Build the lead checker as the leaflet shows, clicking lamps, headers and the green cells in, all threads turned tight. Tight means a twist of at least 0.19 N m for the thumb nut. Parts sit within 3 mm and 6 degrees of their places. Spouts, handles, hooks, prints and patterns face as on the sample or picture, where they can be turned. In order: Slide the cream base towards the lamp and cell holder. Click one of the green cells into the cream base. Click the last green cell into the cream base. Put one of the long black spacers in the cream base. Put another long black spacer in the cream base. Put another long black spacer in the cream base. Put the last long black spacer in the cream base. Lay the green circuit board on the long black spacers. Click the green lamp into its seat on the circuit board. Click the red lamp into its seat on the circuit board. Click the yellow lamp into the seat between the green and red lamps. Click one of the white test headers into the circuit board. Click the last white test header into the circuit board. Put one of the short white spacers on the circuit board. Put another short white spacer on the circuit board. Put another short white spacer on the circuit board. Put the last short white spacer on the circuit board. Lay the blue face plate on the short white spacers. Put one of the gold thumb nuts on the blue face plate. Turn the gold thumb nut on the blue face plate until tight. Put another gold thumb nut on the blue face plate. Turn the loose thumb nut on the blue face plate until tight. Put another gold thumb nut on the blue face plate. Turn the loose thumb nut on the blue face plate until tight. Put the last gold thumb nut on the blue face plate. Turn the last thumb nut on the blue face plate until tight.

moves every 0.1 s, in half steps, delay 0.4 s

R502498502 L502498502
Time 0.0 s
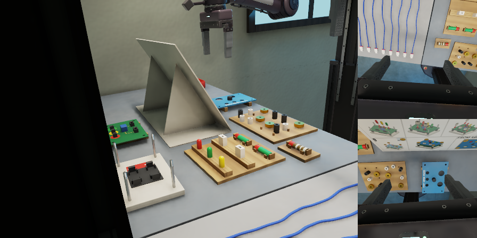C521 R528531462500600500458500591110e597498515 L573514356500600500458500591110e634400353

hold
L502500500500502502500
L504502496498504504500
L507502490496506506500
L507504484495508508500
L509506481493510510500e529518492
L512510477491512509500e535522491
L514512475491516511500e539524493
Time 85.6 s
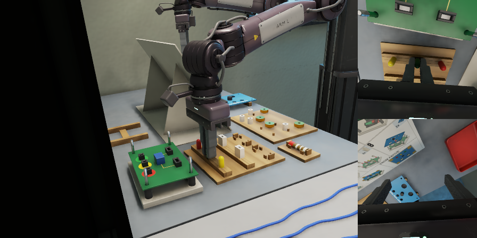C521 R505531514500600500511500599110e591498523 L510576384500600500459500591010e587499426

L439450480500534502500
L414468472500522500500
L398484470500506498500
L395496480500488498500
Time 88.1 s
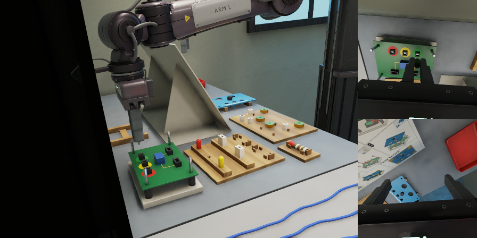C521 R504531514500600500511500599110e591498523 L473560378501600500466500594010e556493412

L504510502
L502508500
hold
hold
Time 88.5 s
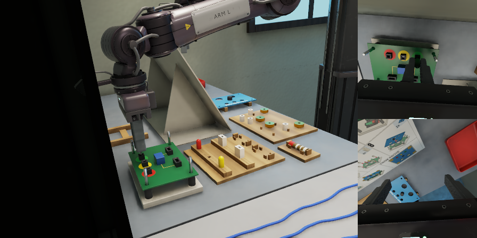C521 R504531514500600500511500599110e591498523 L473565379500600500467500594010e555493412

hold
L502500502500500500510
L502500502500500500508
hold
hold
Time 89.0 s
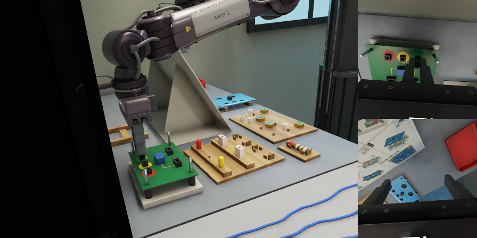C521 R505531514500600500511500599110e591498523 L473567379500600500467500594010e555492412

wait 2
L504484500
L504462502
L502458502
L502474502
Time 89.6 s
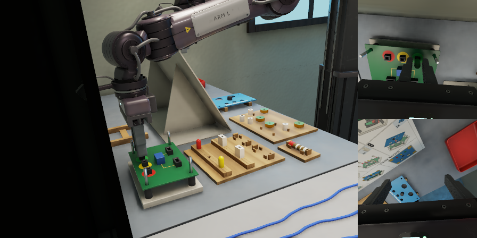C521 R504532514500600500511500599110e591498523 L473567379501600500467500594018e555492412

L502490500
hold
L502498502500500500482
hold
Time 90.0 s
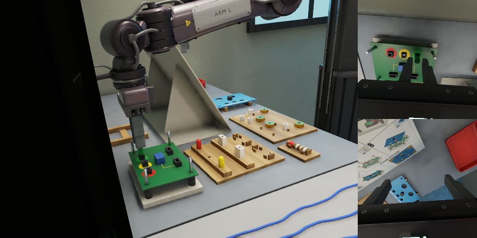C521 R505531514500600500511500599110e591498523 L473562379500600500467500594018e556493412

L504496502
hold
hold
hold
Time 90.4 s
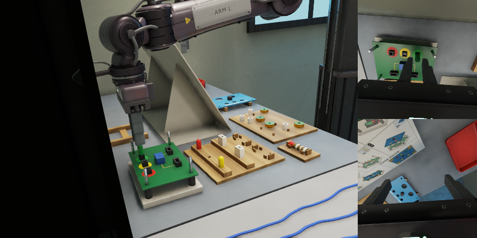C521 R504531514500600500511500599110e591498523 L473561378500600500467500594018e556493412

L502500502
L502508502
L502516502
L502522502
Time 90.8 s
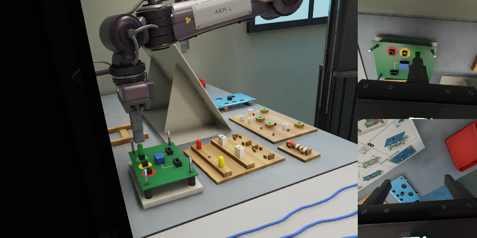C521 R504531514500600500511500599110e591498523 L473560379500600500467500594000e556493412

L504528502
L506528502
L504528500
hold
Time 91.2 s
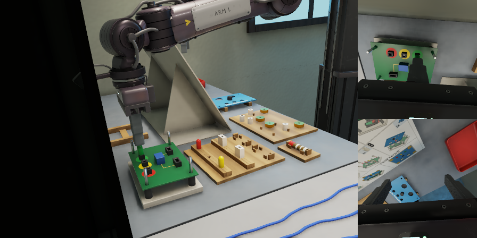C521 R505531514500600500511500599110e591498523 L473562378500600500466500594000e556493412

hold
L504506500
L504484502500502500524
L504462502500506500500
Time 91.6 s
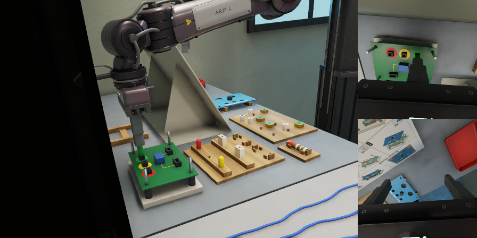C521 R505531514500600500511500599110e591498523 L473562379500600500466500594000e555492412

L514450505500514500500
L537458519500538502500
L558474532500562502500
L571492539500578500500
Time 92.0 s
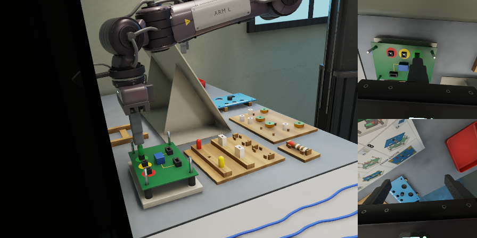C521 R504532514500600500511500599110e591498523 L472561379500600500468500595000e556493412

L579508544500588498500
L579522544500592498500
L575532542500590500500
L567544537500588500500
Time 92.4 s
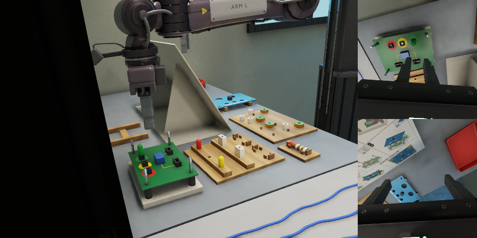C521 R505531514500600500511500599110e591498523 L481553383499600500502500600024e565496413

L558552532500582500500
L538546523502564500500
L523534512502542498500
L510518505500520500500
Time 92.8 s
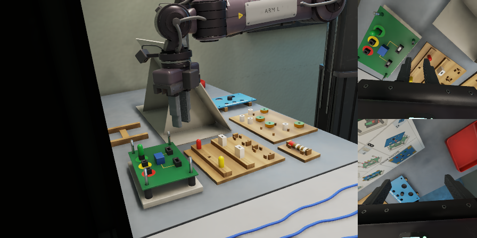C521 R504531514500600500511500599110e591498523 L498559392500600499566501576024e583499419

hold
L502498500500500500500
hold
L502500502
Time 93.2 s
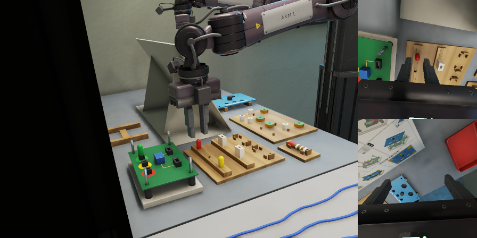C521 R505531514500600500511500599110e591498523 L506568396500600500591500541024e591499419

L502512500
L502526498500500500495
L500530500
L500526500
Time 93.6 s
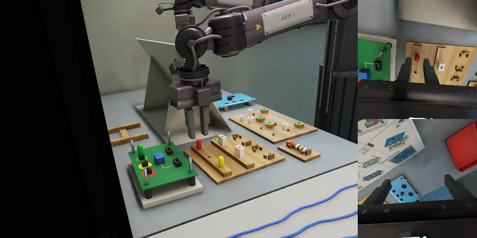C521 R504531514500600500511500599110e591498523 L506568396500600500592500540024e591499419

L502516500
hold
hold
L502498502500500500481
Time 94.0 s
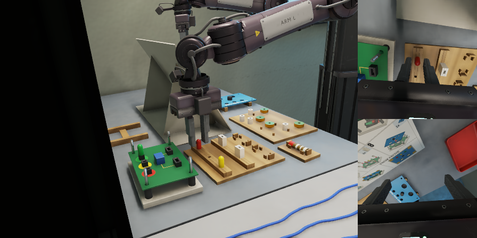C521 R504531514500600500511500599110e591498523 L505574396500600500592500540022e590499417

L502498502
hold
hold
hold
